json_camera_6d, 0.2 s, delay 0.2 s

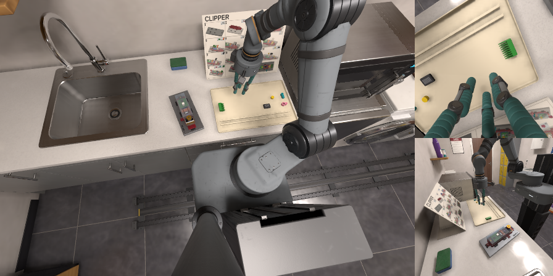R 154 -232 785, -1 37 93, -92 36 -15, 30. Base. Camera 766, 0 -36 -93
{"arm": {"position": [0.154, -0.232, 0.785], "rotation": [0.391, 0.858, -0.334, -0.921, 0.361, -0.149], "gripper": 0.030}, "base": [0.000, 0.000, 0.000]}

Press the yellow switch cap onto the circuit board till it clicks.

{"arm": {"position": [0.268, -0.246, 0.798], "rotation": [0.744, 0.623, -0.242, -0.668, 0.694, -0.269], "gripper": 0.030}, "base": [0.000, 0.000, 0.000]}
